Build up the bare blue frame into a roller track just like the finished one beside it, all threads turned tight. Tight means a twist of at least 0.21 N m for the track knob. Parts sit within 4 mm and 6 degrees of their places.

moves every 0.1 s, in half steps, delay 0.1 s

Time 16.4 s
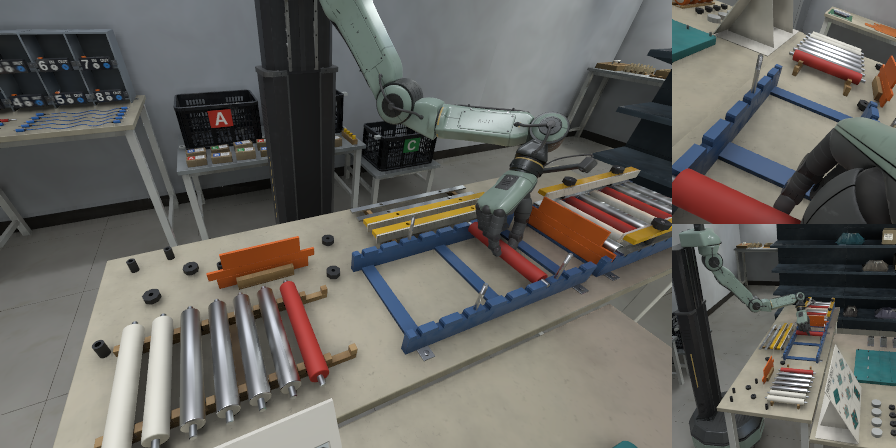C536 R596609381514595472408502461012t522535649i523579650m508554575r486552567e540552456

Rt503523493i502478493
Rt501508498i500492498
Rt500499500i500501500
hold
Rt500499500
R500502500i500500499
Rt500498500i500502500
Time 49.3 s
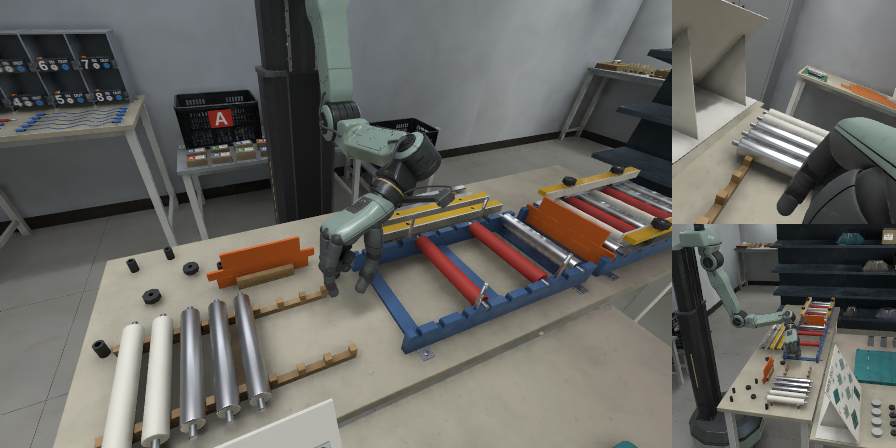C536 R504601340493592462410478463019t520529649i520582650m508552589r487549580e501566456

R384510445495498509500
R392512448495498507500
R405514455494500505500
R428514467496500504500
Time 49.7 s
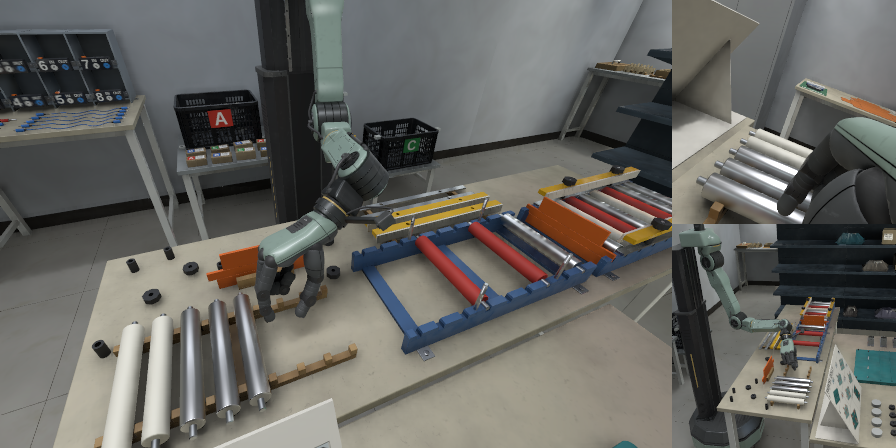C536 R478604328489591459412472462019t520529649i520582650m508552590r487549580e495565451

R455514476
R479510488498500502500
hold
hold
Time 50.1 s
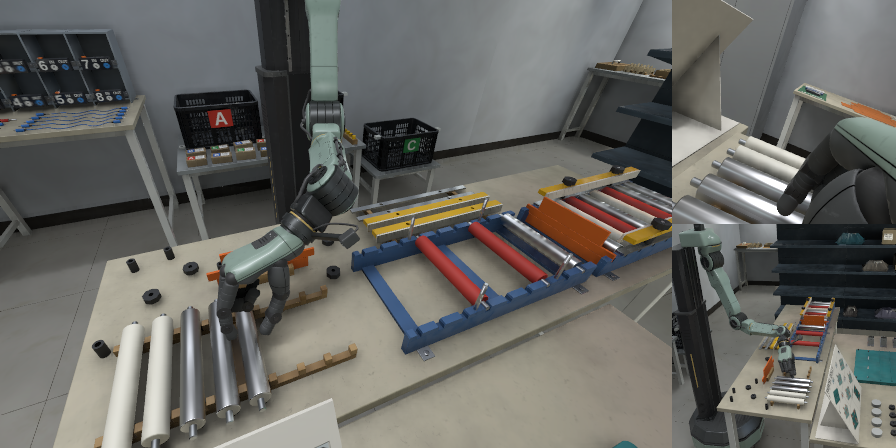C536 R467607323487590458412470462019t520529649i520582650m508552590r487549580e492564448

R502500500498500500500
hold
hold
R500510502
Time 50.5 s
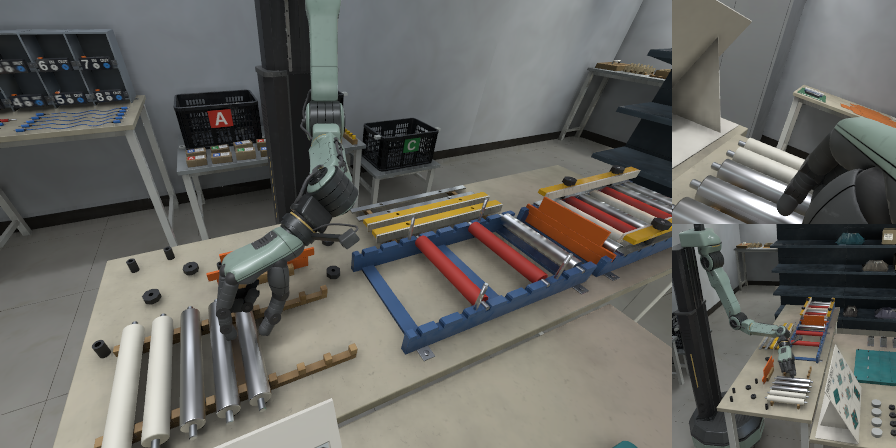C536 R467606323487589457413469463019t520529649i520582650m508552590r487549580e492564448

R500520504
R500526502
R502526500
R500520500
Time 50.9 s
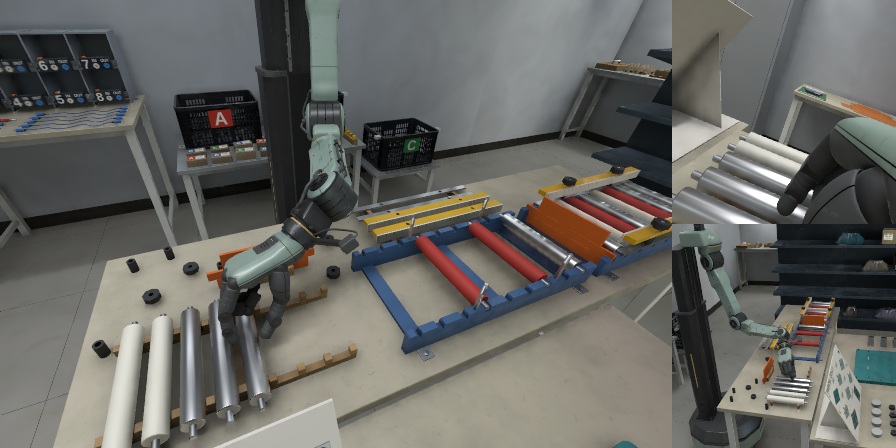C536 R467610323487589457413469463019t520529649i520582650m508552590r487549580e492564448

R500514500
R500508500
hold
hold
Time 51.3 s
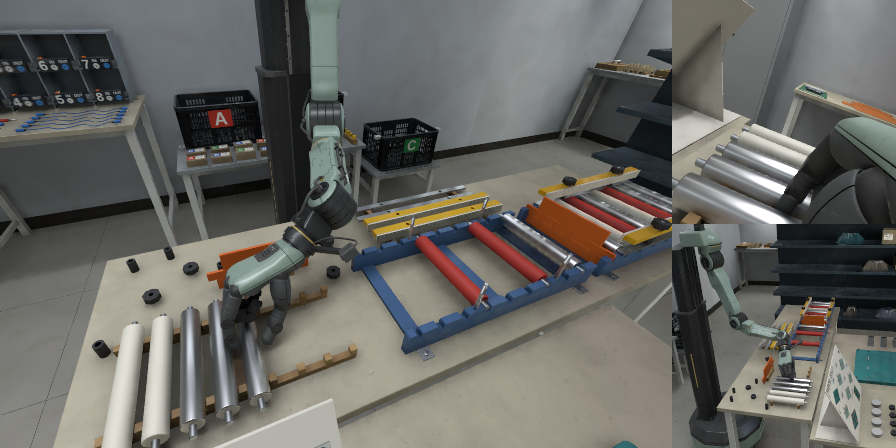C536 R467614323487589457413469463019t520529649i520583650m508552590r487549580e492564448

hold
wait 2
R500500502
hold
R500500502
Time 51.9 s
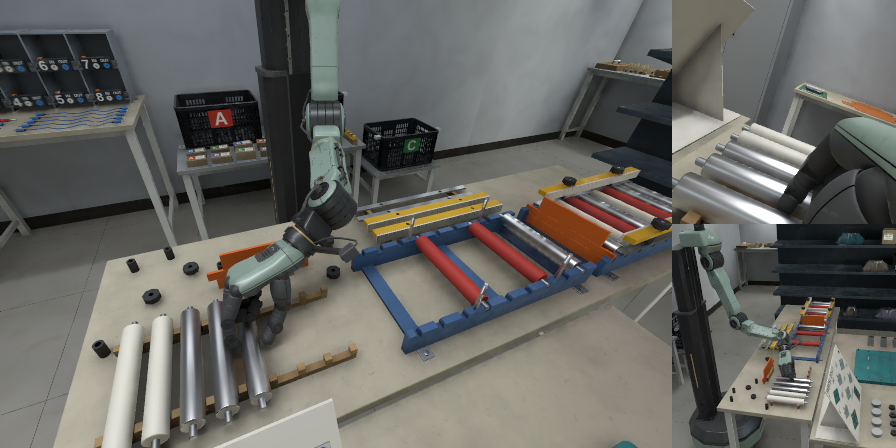C536 R467614323487589457413469463019t520529649i520583650m508552590r487549580e492564448

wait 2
Rt500502500i500497500
Rt500505500i501494500
hold
Rt500504500i500499499
R500500500t500504499i501493498
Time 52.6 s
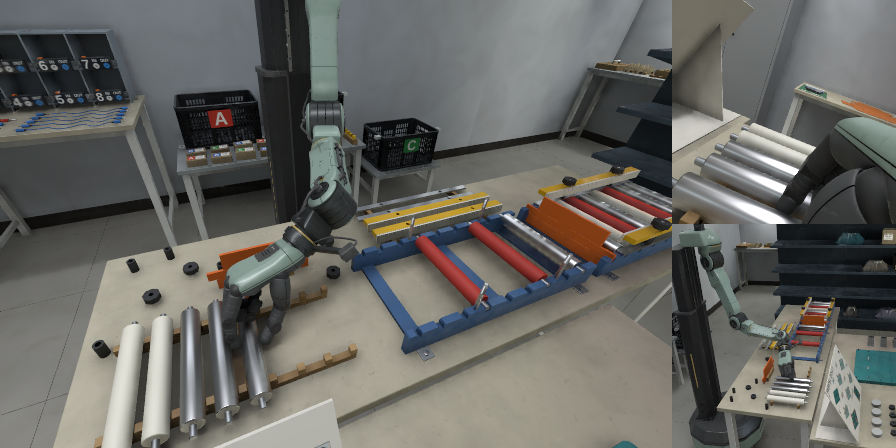C536 R467614323487589457413469463015t520533649i520581651m508552590r487549580e492564448

Rt501515496i503482495m500500497r500500497
Rt502525492i504471491m500499496r500500496
Rt503529490i505469489
Rm500500496r500500497
R502494500t503529490m500500496r500500497
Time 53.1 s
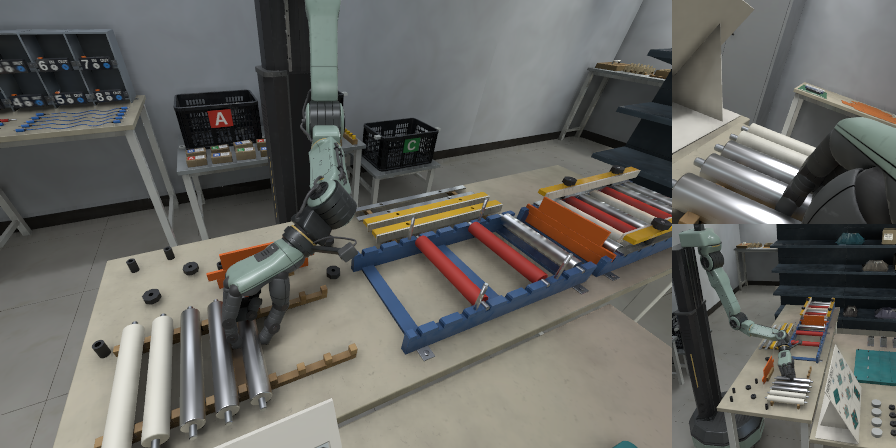C536 R467614323487589457413469463012t520534648i521578650m508552586r487549576e492564448

R502486500m500500496r500500497
R502474500m500500496r500501497
R502464502m500500496r500501497
R515456507
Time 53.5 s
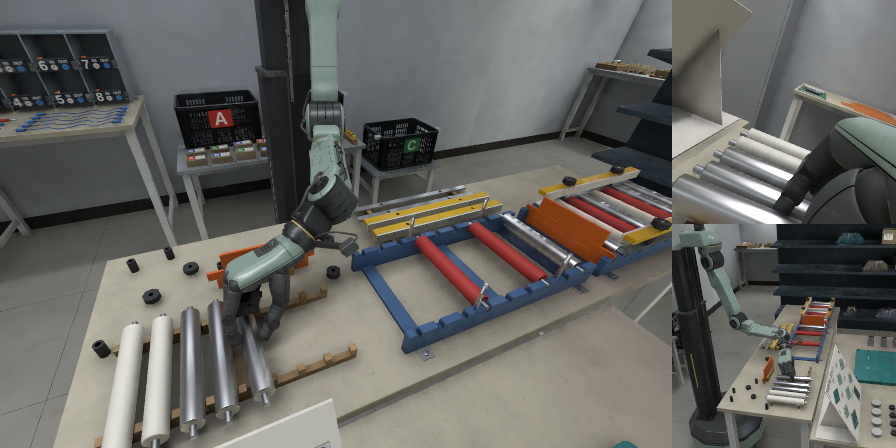C536 R467610323487589457412469463012t520534648i522578650m508552581r487549572e492564448

R534452515502498500500m500500497r500501497
R561454526502498498500
R586458536501498494500t504529490m500501498r500501498
R607464542503498494500
